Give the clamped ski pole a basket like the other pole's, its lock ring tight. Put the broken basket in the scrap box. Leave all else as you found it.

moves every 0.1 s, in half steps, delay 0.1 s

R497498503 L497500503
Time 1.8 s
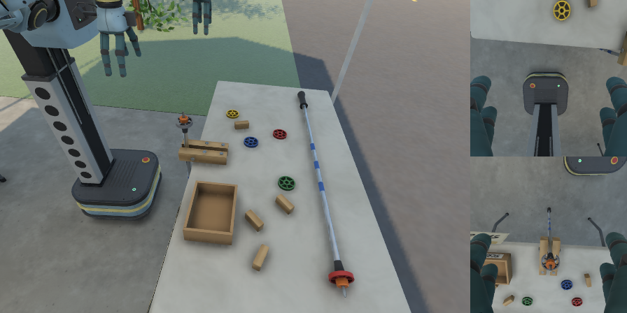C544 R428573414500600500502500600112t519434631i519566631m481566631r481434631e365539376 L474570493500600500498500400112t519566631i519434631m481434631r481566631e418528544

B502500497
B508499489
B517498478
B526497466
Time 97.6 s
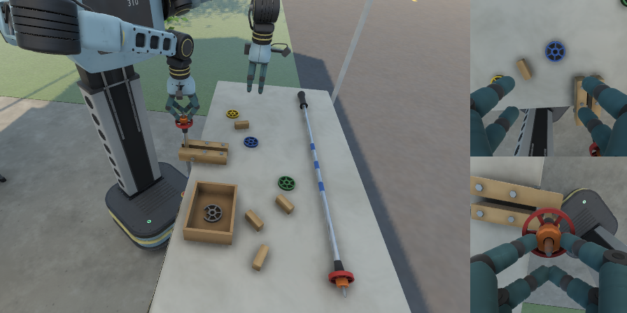C544 R464618419499600500400499493019t518483630i519518630m481505626r481495626e421536362 L523597439500600500483500401066t519541631i519458631m481459631r481541631e515532514

R506498498499558498500
R506496498499558498500
R505496496500558500500
R505498496500558500500
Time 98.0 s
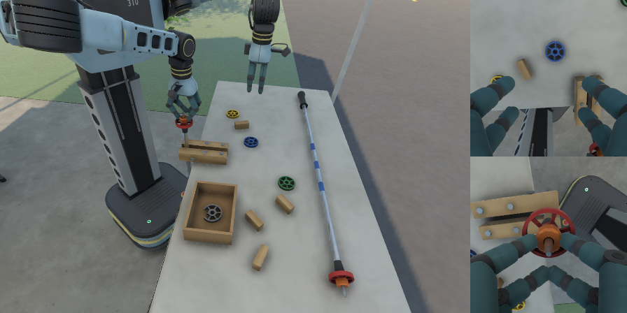C544 R465618419500600500403500524019t518483630i519518630m481505626r481495626e421536362 L523597439500600500483500401066t519541631i519458631m481459631r481541631e515532514

R505498496500556500500
R504498494499556498500
R504496494499556498500
R504496492500558500500
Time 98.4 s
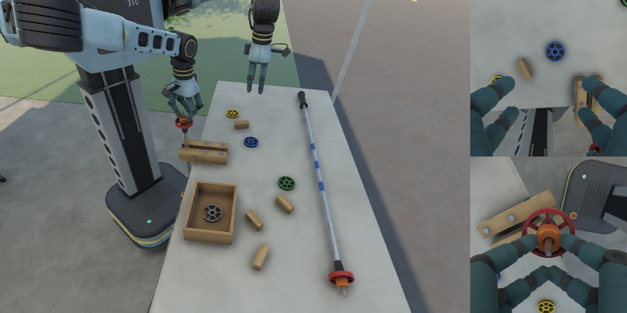C544 R467618418500600500417500556019t518483630i519518630m481505626r481495626e421535363 L523597439500600500483500401066t519541631i519458631m481459631r481541631e515532515

R502498493500558500500
R502498493500558500500e499488503
R502498493500558500500i499461475
R502496493500554500500
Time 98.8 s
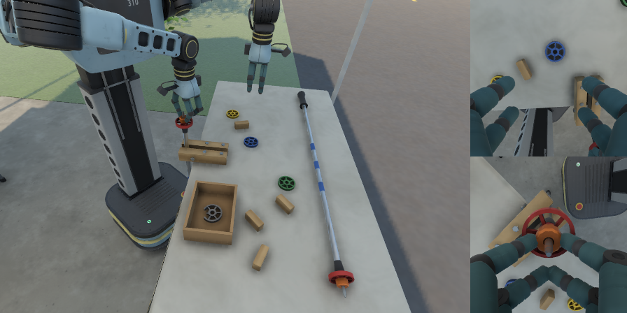C544 R468618417500600500436500577019t518483630i519518630m481505626r481495626e421535363 L523597439500600500483500401066t519541631i519458631m481459631r481541631e515532515

R500496494500540500500
hold
hold
hold
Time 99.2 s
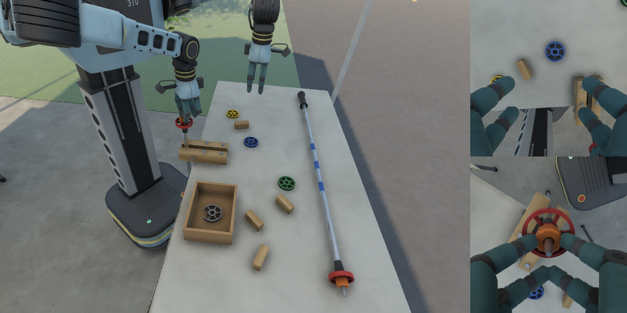C544 R468618417500600501453499588019t518483630i519518630m481505626r481495626e421533363 L523597439500600500483500401066t519541631i519458631m481459631r481541631e515532515

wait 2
R496498500498496501500t500514495i499478490m500487493r500513493
R496498501498492501500t500499500i500499500m500499500r500499500
R495498504499478498500t500498500i500502500m500502500r500498500
R494498507499458498500t500496500i500504500m500504500r500496500
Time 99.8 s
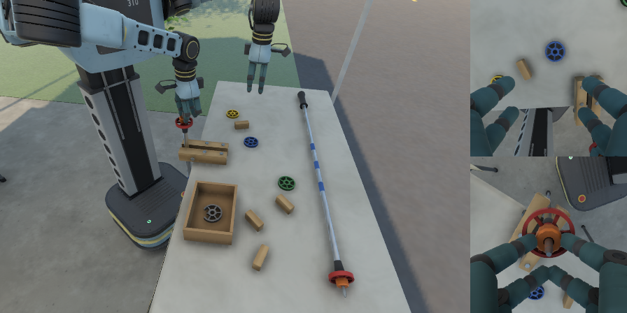C544 R468617417500600500452500588022t518481630i519519631m481506626r481493626e421533364 L523597439500600500483500401066t519541631i519458631m481459631r481541631e515532515

R488498509500424500500t500494500i500506500m500511502r500490502
R485498512500394500500t500493500i500506500m500514503r500487503
R481498511500372500500t500497501i500503500m500514504r500487504
R478498510500362500500m500510503r500490503
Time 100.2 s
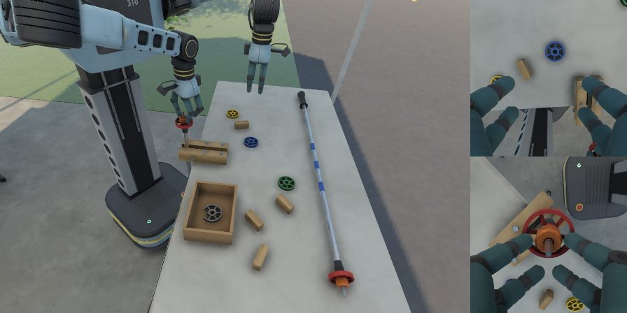C544 R467617418500600500426500567033t518475630i519524631m481514628r481486628e421534363 L523597439500600500483500401066t519541631i519458631m481459631r481541631e515532515

R474500505500358500500m500506502
R475500501500356500500m500504501r500496501
R473500497500356500500
R476498494500356500500e486502484
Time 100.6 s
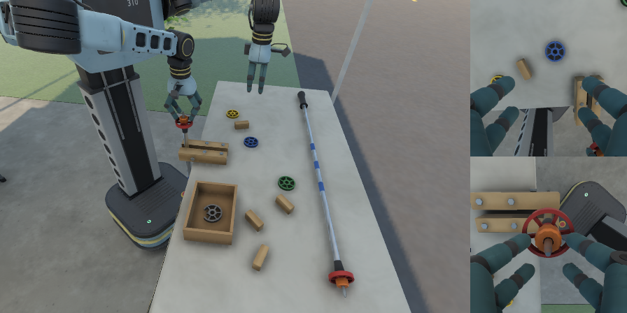C544 R464617419500600500400500498034t518475631i519525631m481524631r481476631e421536362 L523597439500600500483500401066t519541631i519458631m481459631r481541631e515532515

R479498489500356500500
R480500486500364500500
R485500489500400500500
R491500493500442500500
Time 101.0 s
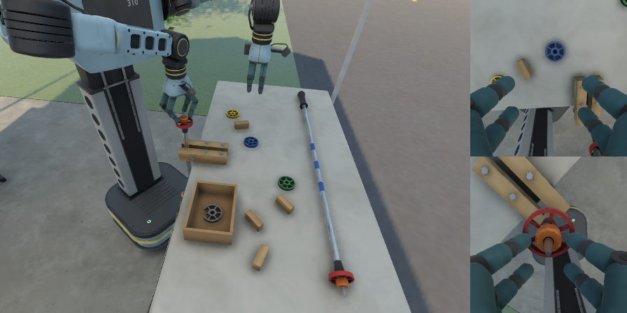C544 R461617417500600500436500423034t518475631i519525631m481525631r481475631e418537359 L523597439500600500483500401066t519541631i519458631m481459631r481541631e515532515

hold
hold
hold
hold
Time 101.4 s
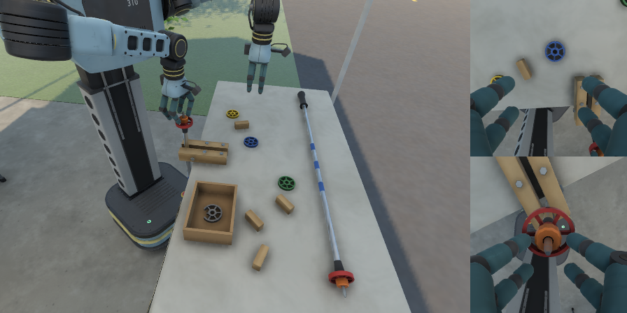C544 R460617417500600500450500413034t518475631i519525631m481525631r481475631e418537359 L523597439500600500483500401066t519541631i519458631m481459631r481541631e515532515

Rt501506500i500495500m500495500r500505500
R497498499500502500500t501512500i500489500m500489500r500511500
Rt500512500i500489500m500489500r500511500
R498498501500504500500t500502499i500497499m500497499r500503499
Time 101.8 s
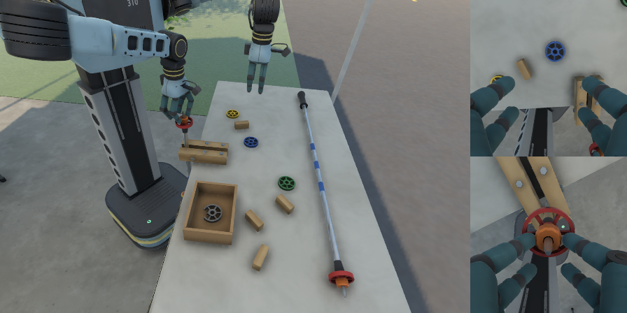C544 R460617417500600500450500413022t519481632i519520631m481517631r481483631e418537359 L523597439500600500483500401066t519541631i519458631m481459631r481541631e515532515

R497500499500506500500t500511494i500484493m500486493r500514493
R497500499500510500500t500521488i500469482m500473484r500527484
R500500500500514500500t500526486i500462477m500467479r500532479
R501498502499518498500i500464478m500477485r500523485
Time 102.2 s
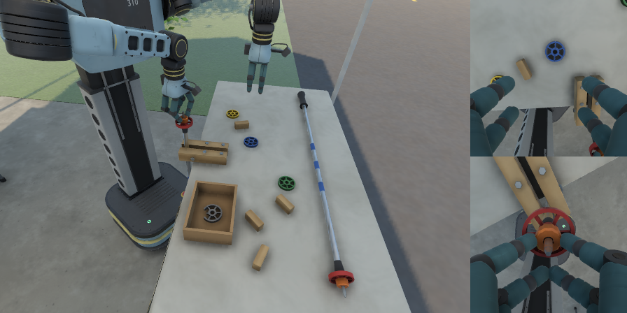C544 R460617417499600500447500415020t519482630i519518630m481505625r481495625e418537359 L523597439500600500483500401066t519541631i519458631m481459631r481541631e515532515

R501498502499530498500t500527487i500462478m500477485r500523485
R501498504499542498500i500462477
R504498505500552500500
R504498505500556500500
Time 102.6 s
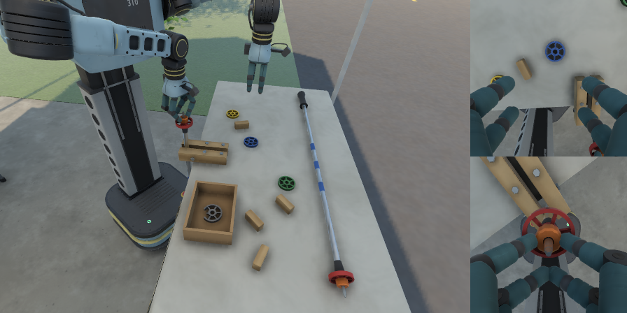C544 R461618418500600500431500427019t518482630i519518630m481505626r481495625e419537359 L523597439500600500483500401066t519541631i519458631m481459631r481541631e515532515

R504498505500558500500
R504498505500558500500
R505498502499558498500
R505498502499558498500e505490507
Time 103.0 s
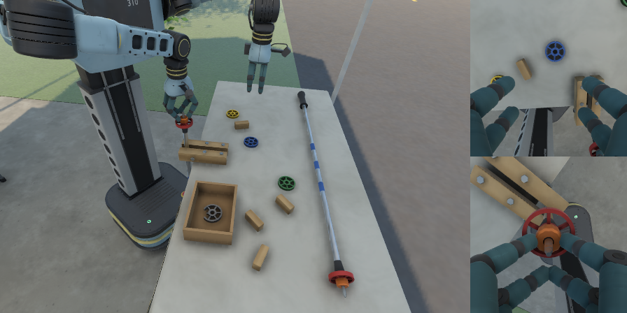C544 R462618418499600500414499449019t518482630i519518630m481505626r481495625e419537360 L523597439500600500483500401066t519541631i519458631m481459631r481541631e515532515

R505498502499558498500
R504496500500558500500
R506496500500556500500
R506498500500556500500
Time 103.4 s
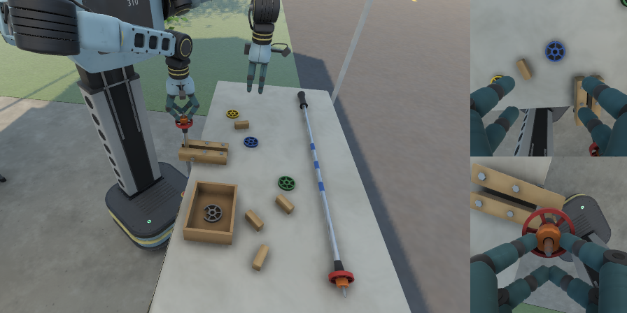C544 R463618419499600500402499478019t518482630i519518630m481505626r481495625e420536361 L523597439500600500483500401066t519541631i519458631m481459631r481541631e515532514

R506498500499558498500
R506498498499558498500
R506496498499558498500
R505496496500558500500
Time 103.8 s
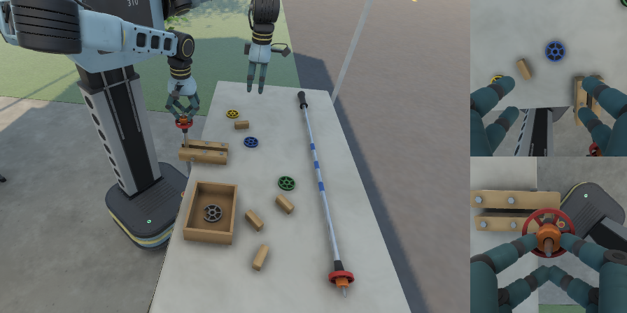C544 R465618419500600500401500513019t518483630i519518630m481505626r481495625e421536362 L523597439500600500483500401066t519541631i519458631m481459631r481541631e515532514

R505496496500558500500
R505498496500558500500
R505498496499556498500
R504496494499556498500
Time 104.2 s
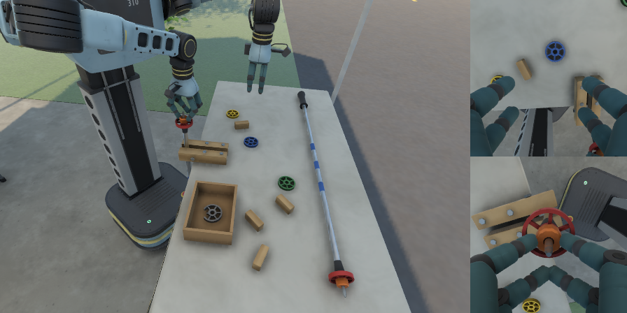C544 R466618419499600500408499540019t518483630i519518630m481505626r481495625e421536363 L523597439500600500483500401066t519541631i519458631m481459631r481541631e515532514

R504496494499556498500
R504496492500558500500
R502498493500558500500e502492506
R502498493500558500500i499462475
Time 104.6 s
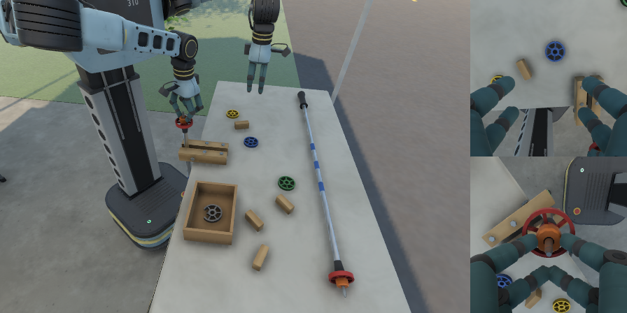C544 R467617418500600500425500566019t518483630i519518630m481505626r481495625e421535363 L523597439500600500483500401066t519541631i519458631m481459631r481541631e515532515

R502498493500558500500
R502496493500554500500i499462475
R500496494500540500500i499462475
Ri499462475
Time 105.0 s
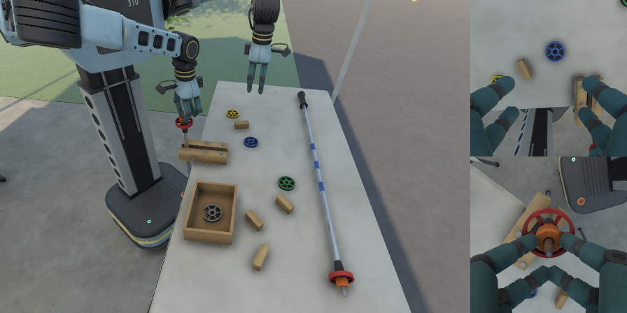C544 R468618417500600501448500586019t518483630i519518630m481505626r481495625e421534363 L523597439500600500483500401066t519541631i519458631m481459631r481541631e515532515

Ri499461475
Ri499461475
Ri499461475
Ri499461475
Rt500520492i499469484m500482489r500518489
R496498500500496500500t500507498i500489496m500494497r500506497
R496498501500492500500t500499500i500501500m500501500r500499500
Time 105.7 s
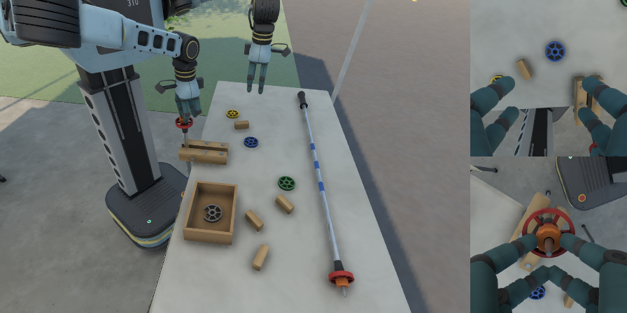C544 R468618417500600501454500589020t518482630i519518630m481505626r481495626e421534363 L523597439500600500483500401066t519541631i519458631m481459631r481541631e515532515

R495498504500478500500t500497500i500503500m500503500r500497500
R494498507500458500500t500495500i500505500m500505500r500495500
R489498511500424500500t500493500i500506500m500512503r500488503
R485498512499394498500m500514504r500486504
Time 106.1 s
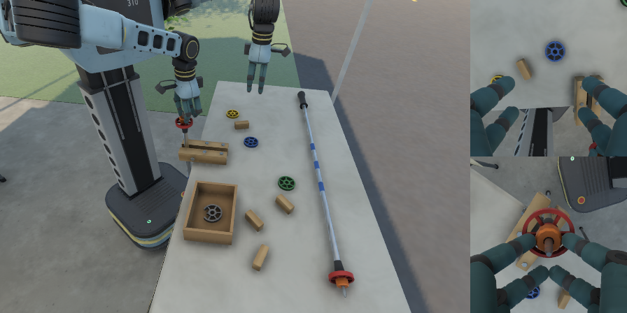C544 R468617417500600501442499581028t518478630i519522631m481509626r481491626e421534363 L523597439500600500483500401066t519541631i519458631m481459631r481541631e515532515

R481498511499372498500t500498500i500502500m500513504r500487504
R478498508500362500500m500509503r500491503
R474498505500358500500t500501501
R475500501500356500500m500503501r500497501e492504490
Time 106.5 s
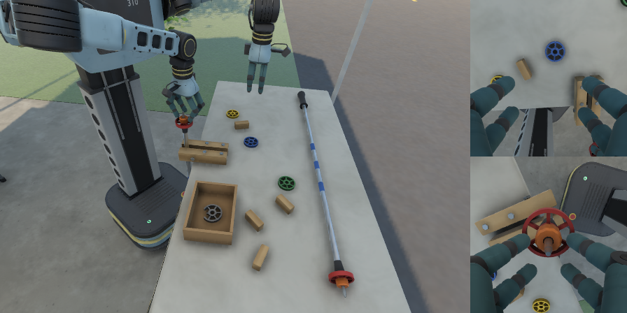C544 R466617419500600500407500536035t518474630i519526631m481522630r481478630e421535362 L523597439500600500483500401066t519541631i519458631m481459631r481541631e515532515

R473500497500356500500
R476500492500356500500
R477498489500356500500m500501500r500499500
R480498486500364500500
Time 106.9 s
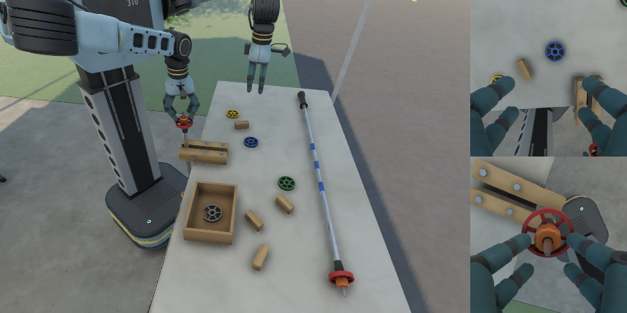C544 R462617419500600500408500460034t518475631i519526631m481525631r481476631e420536361 L523597439500600500483500401066t519541631i519458631m481459631r481541631e515531515

R485498489500400500500
R491500493500442500500
hold
hold
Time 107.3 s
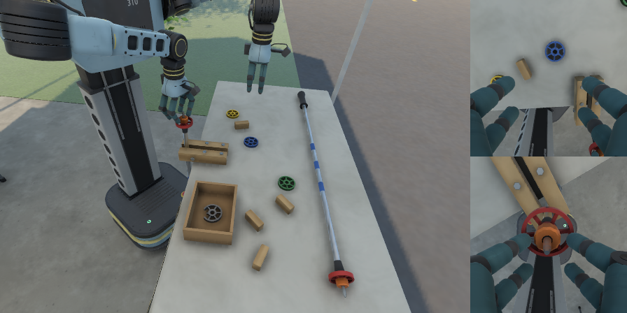C544 R460617417499600500449500414034t518475631i519526631m481525631r481475631e417537358 L523597439500600500483500401066t519541631i519458631m481459631r481541631e515531515

hold
hold
Rt500507500i500495501m500494500r500506500
R498498501t500513500i500489501m500488500r500512500
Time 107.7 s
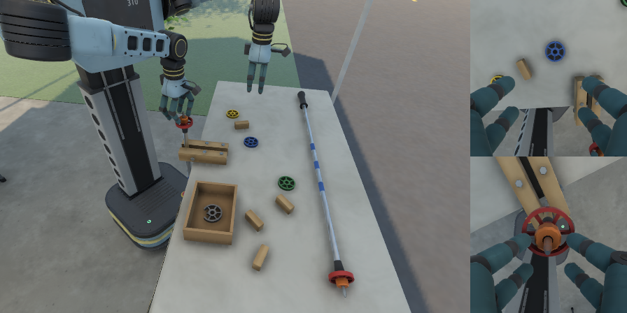C544 R460617417499600500450500413033t518476631i519525631m481525631r481476631e417538358 L523597439500600500483500401066t519541631i519458631m481459631r481541631e515531515

R498498501500502500500i500489500m500488500r500512500
R500498500500504500500t500503499i500497499m500497499r500503499
R499500498500506500500t501511494i500485493m500487494r500513494
R499500498499510498500t501521489i500470484m500475485r500525485
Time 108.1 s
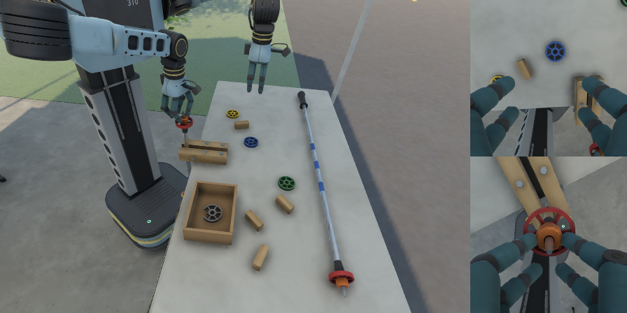C544 R460617417499600500449500414023t518481632i519520632m481515631r481485631e418537358 L523597439500600500483500401066t519541631i519458631m481459631r481541631e515531515

R500500500499514498500t500527485i500462476m500467478r500533478
R500498500499518498500i500463477m500476483r500524483
R501498502500530500500t500528485i500461476m500475483r500524483
R501500504500542500500m500476484r500524484
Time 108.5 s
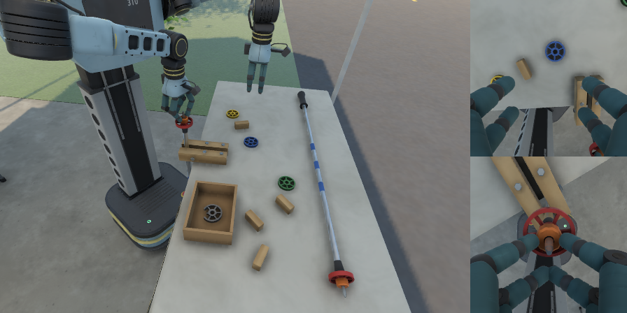C544 R461616417500600500441500419009t518488628i519513628m481505626r481495626e418537359 L523597439500600500483500401066t519541631i519458631m481459631r481541631e515531514

R501506504501552502500t501521490i500469482m500478486r500522486
R504506505501556502500
R504506505500558500500t500522489i500468480m500476484r500524484
R503508503502558499500e508498510
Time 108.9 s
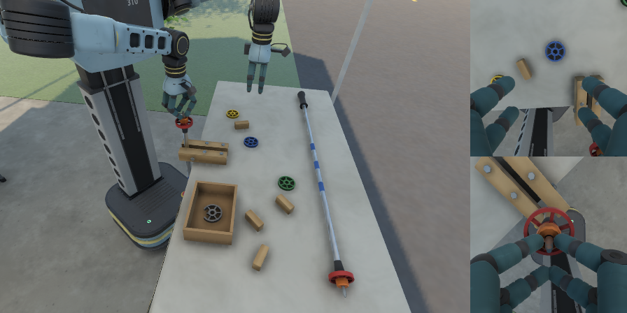C544 R462616418500600500421500439009t519488628i519513629m481505626r481495626e419537360 L523597439500600500483500401066t519541631i519458631m481459631r481541631e515531514

R505508502502558499500i500467479m500476483
R505508502503558501500
R505508502501560502500
R505508502501560502500
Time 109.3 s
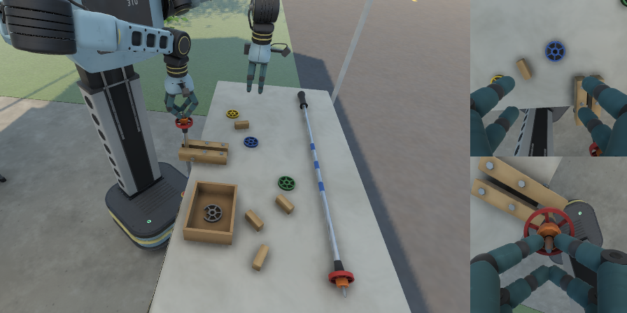C544 R463616419500600500406500466009t518488628i519513629m481505626r481495626e420536361 L523597439500600500483500401066t519541631i519458631m481459631r481541631e515532514

R504508500500560500500
R504508500502558499500
R504508500502558499500
R504508499503558501500
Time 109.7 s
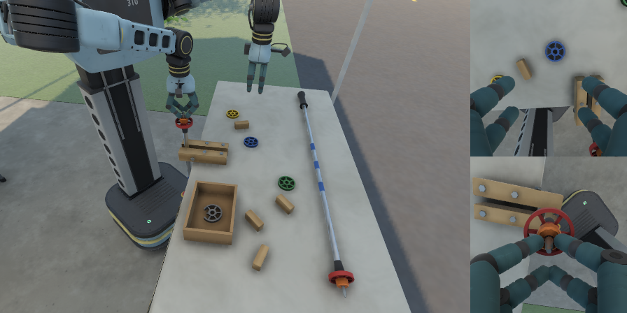C544 R464616419500600499400500492009t518488628i519513629m481505626r481495626e420535362 L523597439500600500483500401066t519541631i519458631m481459631r481541631e515532514

R497500499500494500500
R494500500500476500500
hold
hold
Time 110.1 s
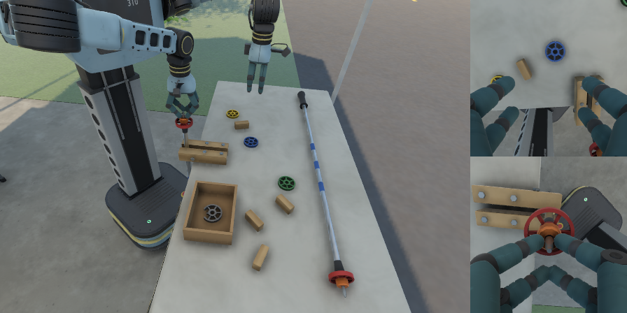C544 R464616419500600499400500495009t519488628i519513629m481505626r481495626e421536362 L523597439500600500483500401066t519541631i519458631m481459631r481541631e515532514

hold
R499500498502516499500
R503500497502534499500
R505500496502548499500
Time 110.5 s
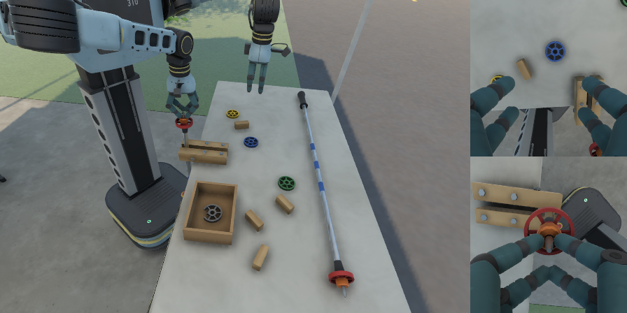C544 R464616419500600500400500497009t518488628i519513629m481505626r481495626e420536362 L523597439500600500483500401066t519541631i519458631m481459631r481541631e515532514

R506500498500554500500
R506500498500558500500
R506502498500556500500
R503502497500542500500
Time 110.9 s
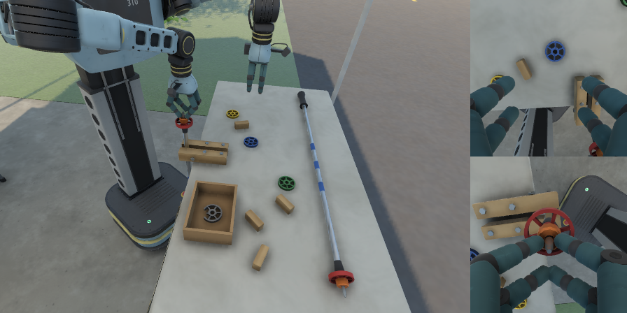C544 R466616419500600500403500525010t517488629i519514629m481505626r481495626e421535362 L523597439500600500483500401066t519541631i519458631m481459631r481541631e515532515

hold
hold
hold
hold
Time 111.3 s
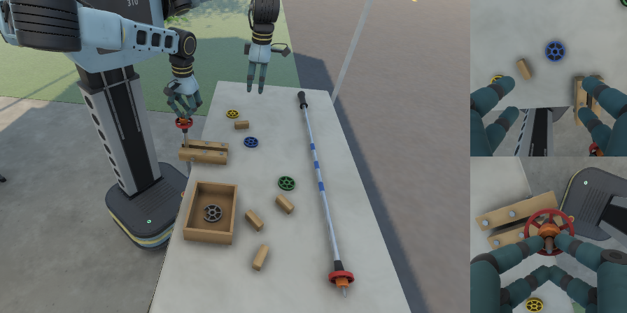C544 R466616418500600500408500539010t517488629i519514629m481505626r481495626e421535362 L523597439500600500483500401066t519541631i519458631m481459631r481541631e515532515

hold
R498502501502504499500
R498502501502510499500
R500502500502526499500
R501502497500538500500
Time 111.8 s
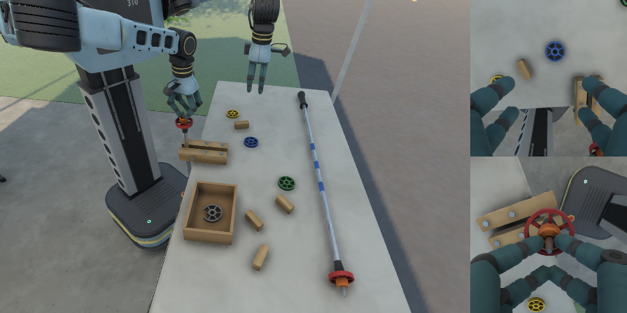C544 R466616418500600500409500541010t517488629i519514629m481505626r481495626e421535362 L523597439500600500483500401066t519541631i519458631m481459631r481541631e515532515

R501502497500534500500
hold
hold
hold
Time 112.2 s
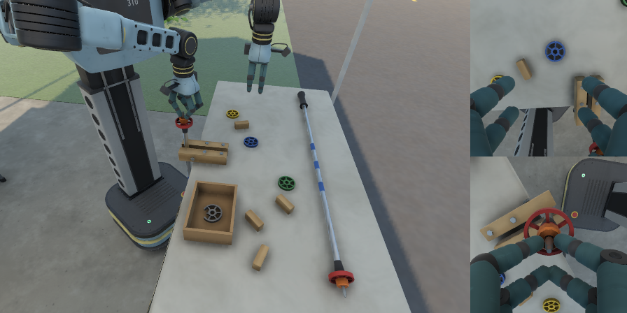C544 R467616418500600500416500555009t517488629i519513629m481505626r481495626e421535363 L523597439500600500483500401066t519541631i519458631m481459631r481541631e515532515

hold
hold
R497500499500500500500
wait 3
R496500500500500500500
hold
Rm500477483r500523484
Rr500523483
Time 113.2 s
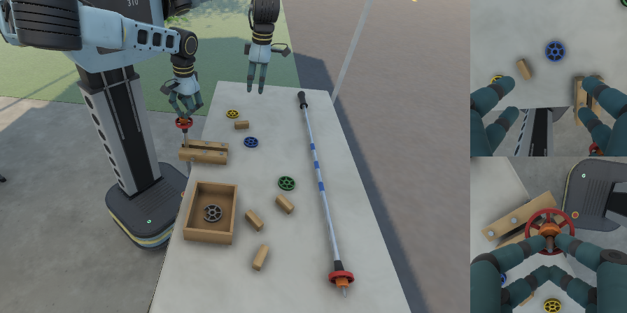C544 R467616418500600499416500555008t518490628i519514630m481505626r481495626e421535363 L523597439500600500483500401066t519541631i519458631m481459631r481541631e515532515

Rm500478484r500521484
Rt501511495i500477487m500489492r500511492
Rt501496501i500497498m500509502r500491502
Rt501486503i500510501m500523505r500477505
Rt501483504i500513502m500523506r500477506
Ri500516503m500517504r500483504
Rt500495500i500508501
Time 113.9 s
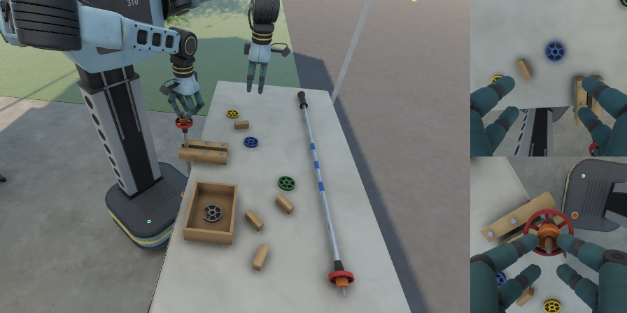C544 R467616418499600499416500555029t519476631i519522630m481524631r481476630e421535363 L523597439500600500483500401066t519541631i519458631m481459631r481541631e515532515

Ri500502500m500502500r500498500
R498500501t500501500
R498504501m500499500r500501500
R498508501501502497500
